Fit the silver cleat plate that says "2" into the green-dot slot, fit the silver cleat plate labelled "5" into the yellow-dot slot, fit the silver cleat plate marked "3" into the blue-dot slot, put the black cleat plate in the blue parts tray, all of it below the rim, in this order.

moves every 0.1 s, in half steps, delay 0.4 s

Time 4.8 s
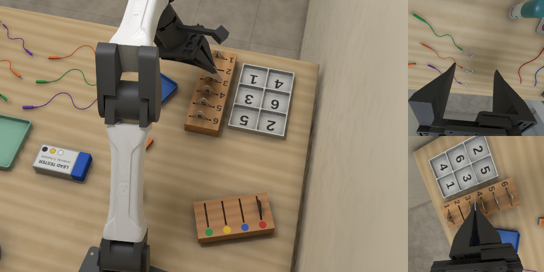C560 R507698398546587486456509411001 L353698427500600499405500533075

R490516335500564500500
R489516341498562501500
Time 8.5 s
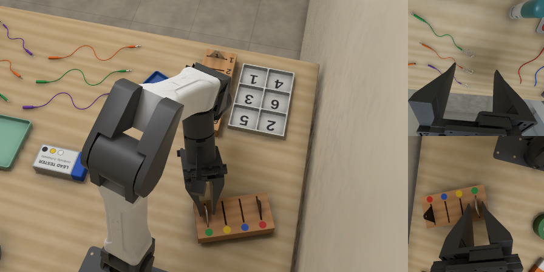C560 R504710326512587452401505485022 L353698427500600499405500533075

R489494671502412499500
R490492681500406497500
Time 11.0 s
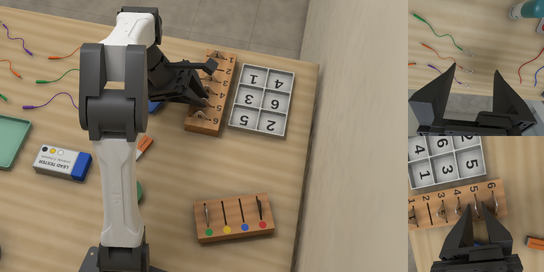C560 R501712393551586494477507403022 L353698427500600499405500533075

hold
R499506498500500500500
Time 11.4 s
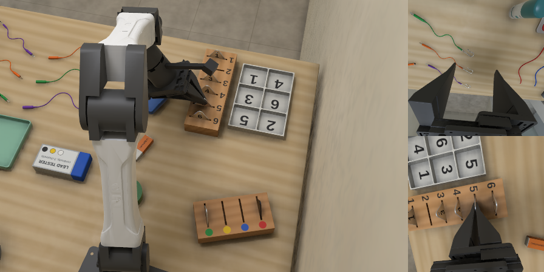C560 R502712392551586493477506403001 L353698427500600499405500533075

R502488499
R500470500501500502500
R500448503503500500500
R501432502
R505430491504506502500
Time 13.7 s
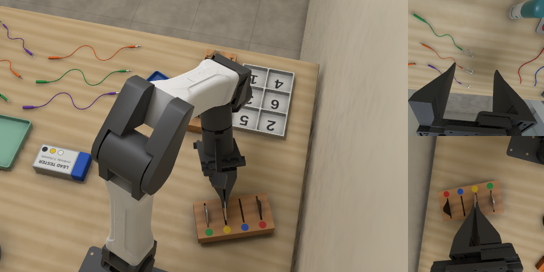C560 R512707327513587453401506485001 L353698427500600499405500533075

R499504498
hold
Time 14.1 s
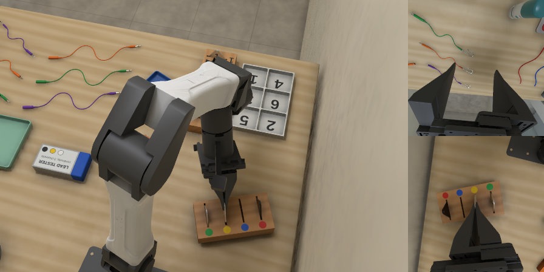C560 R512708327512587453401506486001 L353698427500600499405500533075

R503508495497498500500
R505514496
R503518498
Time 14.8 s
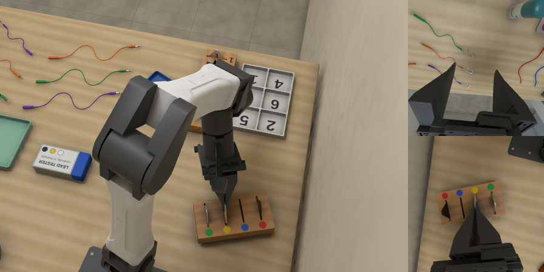C560 R513710327512587453401506485001 L353698427500600499405500533075

R502514496
R500508497
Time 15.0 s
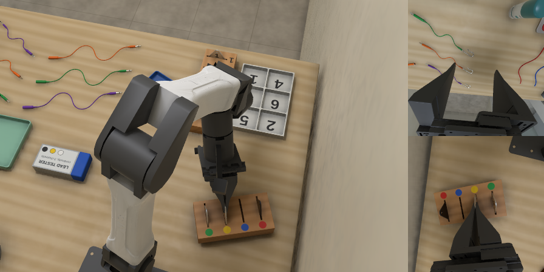C560 R513712327512587453401506485001 L353698427500600499405500533075

hold
hold
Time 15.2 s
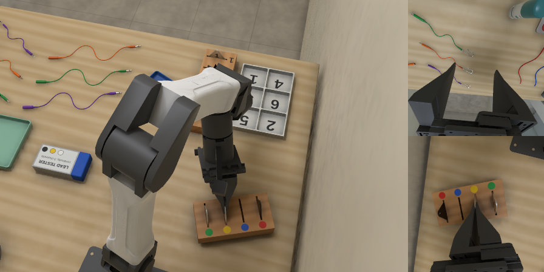C560 R513713327512587453401506485001 L353698427500600499405500533075

R502500499499500498521
R502492499
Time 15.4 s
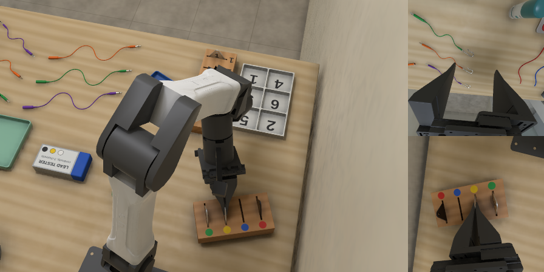C560 R513714327512587453401506485001 L353698427500600499405500533075

R503484498500500500500
R503476500
R505466503
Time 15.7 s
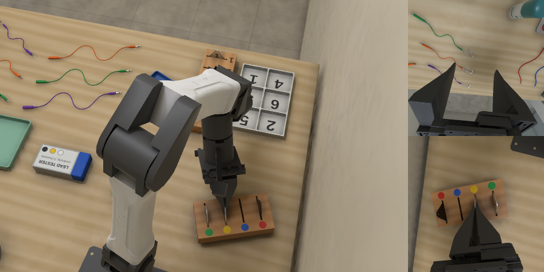C560 R513714327513587453401506485003 L353698427500600499405500533075

R503460508503498498500
R499464518502492499500
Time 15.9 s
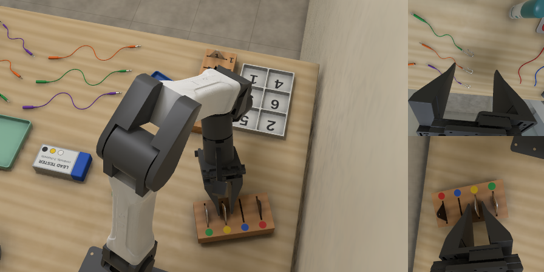C560 R513713326512587452401506485022 L353698427500600499405500533075

R496472537500484500500
R493482569501470502500
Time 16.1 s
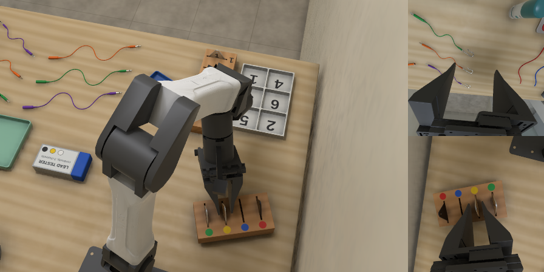C560 R513712326512587452401506485022 L353698427500600499405500533075

R493488595501460502500
R492494623501448502500
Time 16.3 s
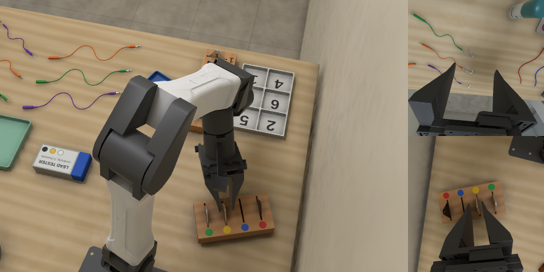C560 R513709327513587453401506484022 L353698427500600499405500533075

R489498641500442500500
R485496659500434500500
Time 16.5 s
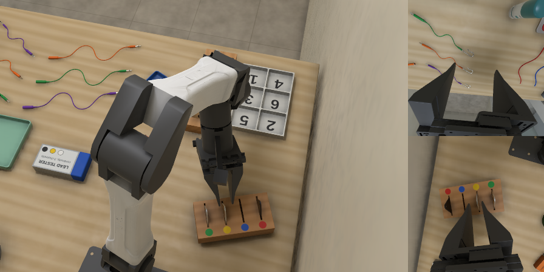C560 R512706330515587454402506479022 L353698427500600499405500533075

R482492669499430498500
R481492673498426497500
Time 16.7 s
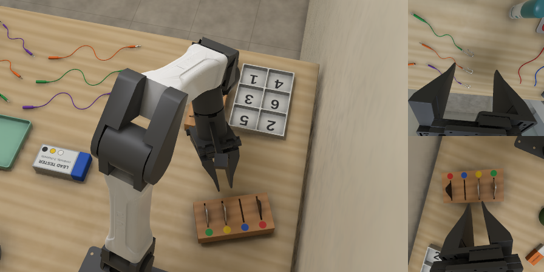C560 R512705339520588457406506467022 L353698427500600499405500533075

R478494673498428497500
R480496663495430497500
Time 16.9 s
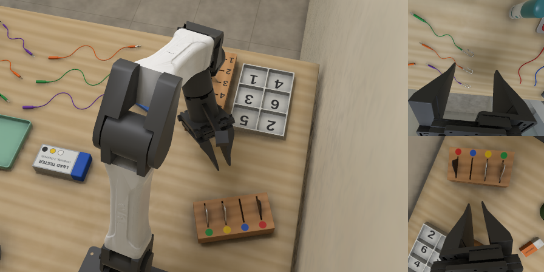C560 R511705352528588462413506452022 L353698427500600499405500533075

R483498653493436495500
R487500635493442495500
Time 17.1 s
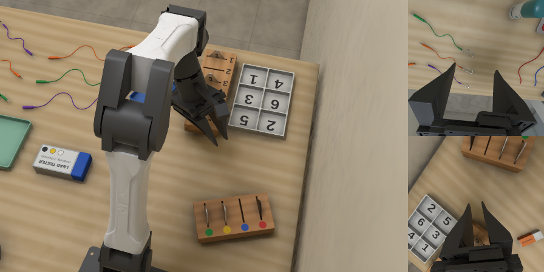C560 R510704366536588469425507435022 L353698427500600499405500533075

R489504618495450494500
R492506587495462497500
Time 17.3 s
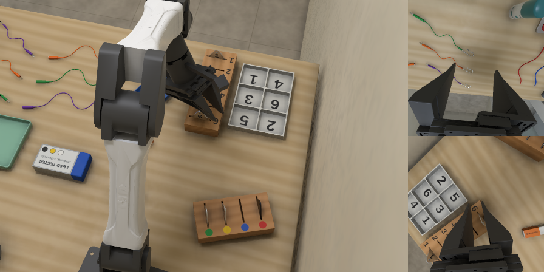C560 R508704381542588477440508420022 L353698427500600499405500533075

R494508561496474498500
R496510534496486498500
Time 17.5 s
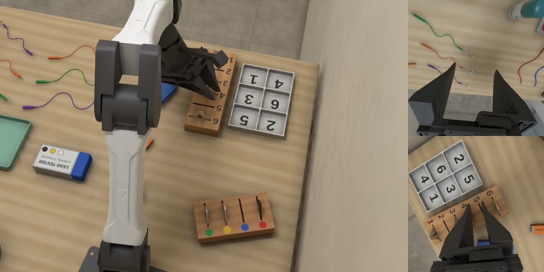C560 R507704394547587485456508410022 L353698427500600499405500533075

R498510514
hold
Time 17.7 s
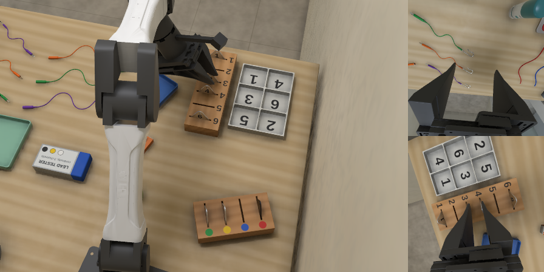C560 R506704404551586491470508405022 L353698427500600499405500533075

hold
R498510501
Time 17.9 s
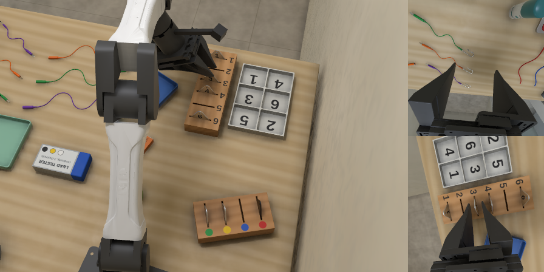C560 R506704408551586493475507403022 L353698427500600499405500533075

R498516501
R497530500
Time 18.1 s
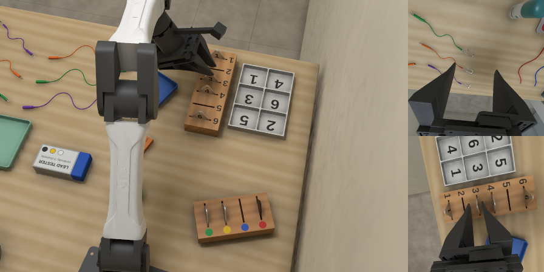C560 R506705410552585494477507403022 L353698427500600499405500533075

R498540497
R500540497
R502534499
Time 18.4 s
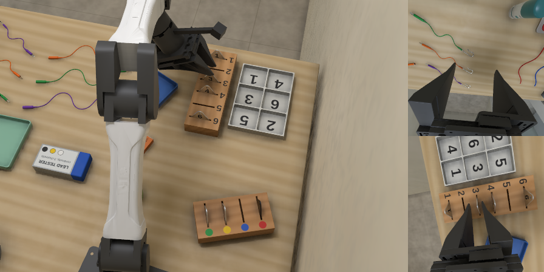C560 R506705410552586494477507403022 L353698427500600499405500533075

R498520501497498500500
hold
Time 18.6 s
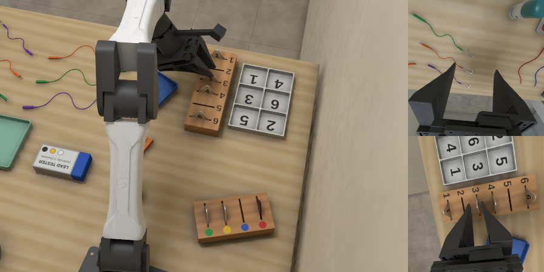C560 R505707410552586494477507403022 L353698427500600499405500533075

hold
R500506500499500498478
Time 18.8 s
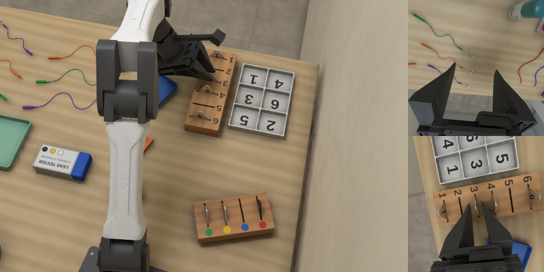C560 R506711410551585494477506403022 L353698427500600499405500533075

hold
hold
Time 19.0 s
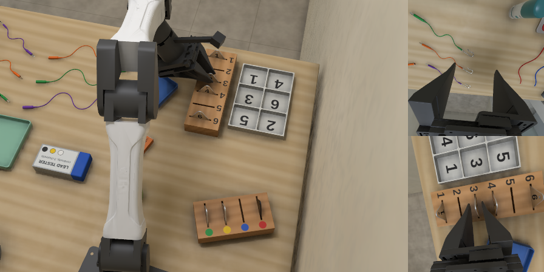C560 R505712410551585493478506403022 L353698427500600499405500533075

hold
hold
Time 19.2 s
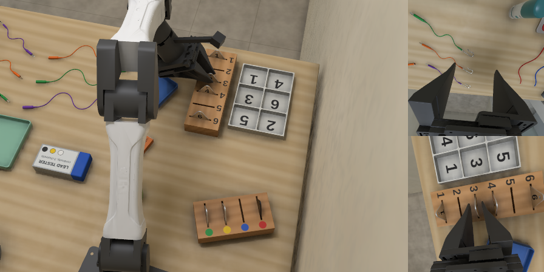C560 R505712410551585493478506403022 L353698427500600499405500533075

R500506500
hold
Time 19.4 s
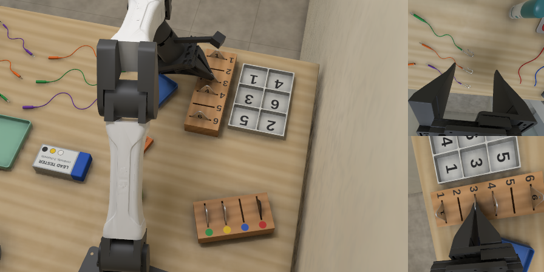C560 R505712410552585493478506403001 L353698427500600499405500533075

hold
R500488503500500500500
R502468503502500499500
R498448504
R500438500
R508434484503508500500
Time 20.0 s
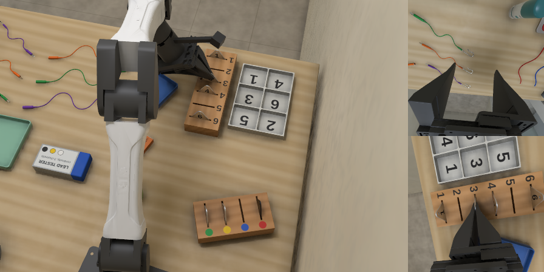C560 R505712410552585493478506403001 L353698427500600499405500533075

R510440464504514502500
R515456435502528503500
